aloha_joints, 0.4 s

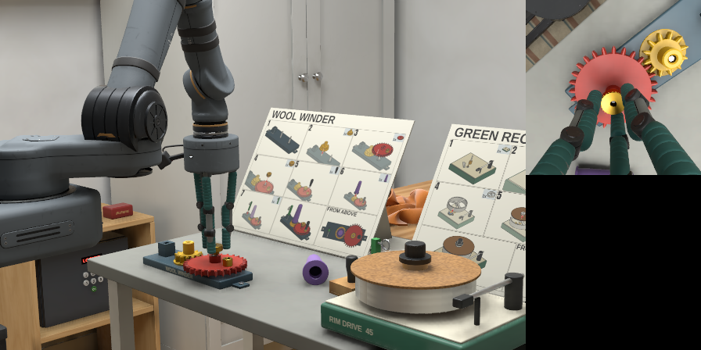R joints 39 -63 26 132 -6 24 13, 436 10 68, 0 0 -100, -8 100 0, 27. Torso joints 750. Base. Camera -551 -1209 482, 66 73 -18, 74 -68 -2
[0.684, -1.092, 0.462, 2.312, -0.108, 0.423, 0.222, 0.21, 0.750, 0.000, 0.000, 0.000]

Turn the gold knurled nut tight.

[0.699, -1.109, 0.469, 2.306, -0.104, 0.419, 1.116, 0.19, 0.751, 0.000, 0.000, 0.000]
